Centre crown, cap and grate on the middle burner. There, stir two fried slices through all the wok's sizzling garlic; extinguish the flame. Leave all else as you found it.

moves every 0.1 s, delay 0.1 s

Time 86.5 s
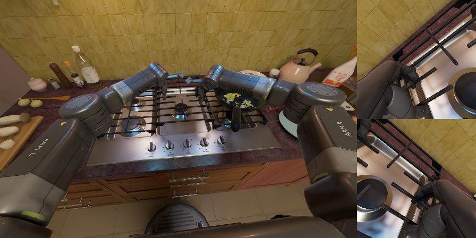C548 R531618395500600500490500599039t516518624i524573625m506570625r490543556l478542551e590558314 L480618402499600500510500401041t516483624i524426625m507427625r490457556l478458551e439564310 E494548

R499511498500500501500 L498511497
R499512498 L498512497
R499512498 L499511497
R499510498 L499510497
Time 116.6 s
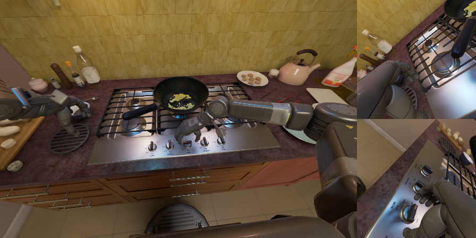C548 R513630332500600500401500489061t515509624i521584625m504585626r487585622l473587609e606566306 L418584321500600500510500401068t515495625i524412625m507411626r490459566l478461559e364552243 E494548

R518481496500509500500
R525485495500513500500
R530489494500516500500
R534491493500518500500e528489470
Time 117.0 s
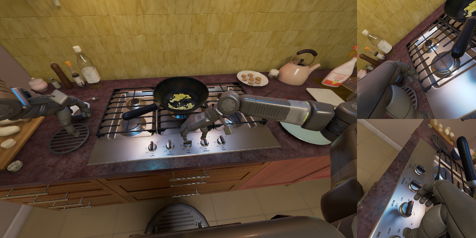C548 R520621331500600500400500502061t515509624i521584625m504585626r487585622l473587609e614562300 L418584321500600500510500401068t515495625i524412625m507411626r490459566l478461559e365552243 E494548

R535492493500519500500e528488467
R534492493500519500500
R534492493500518500500
R534492494500518500500
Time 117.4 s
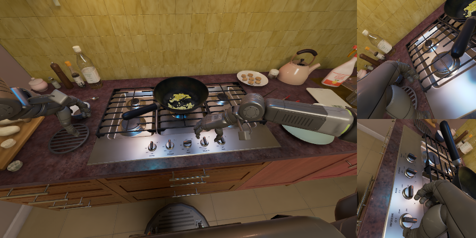C548 R534617328500600500404500529061t515509624i521584625m504585626r487585622l473587609e625558286 L418583321500600500510500401068t515495625i524412625m507411626r490459566l478461559e364552243 E494548

R534492494499519500500
R533493494499518500500
R533493494500518499500
R534493494500518499500
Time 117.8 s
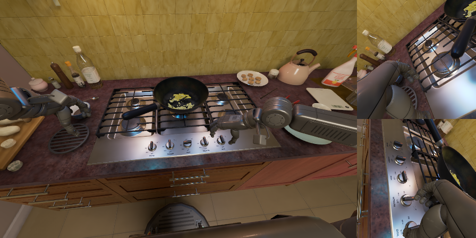C548 R549614326499600500416499554061t515509624i521584625m504585626r487585622l473587609e633555270 L418583321500600500510500401068t515495625i524412625m507411626r490459566l478461559e364552243 E494548

R535492494500519500500
R536493494500519500500
R537494494499518500500
R538496494499518501500
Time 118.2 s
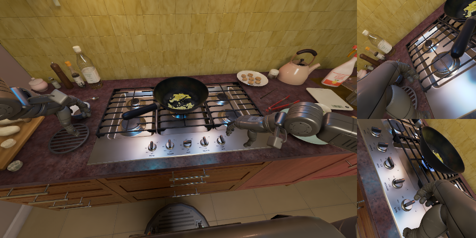C548 R564611323499600501434499575061t515509624i521584625m504585626r487585622l473587609e637553253 L418583321500600500510500401068t515495625i524412625m507411626r490459566l478461559e364552244 E494548

R539496495500518501500
R540496495500518501500e499497463
R540496495500519501500e498499463
R540497495500519501500e496499467
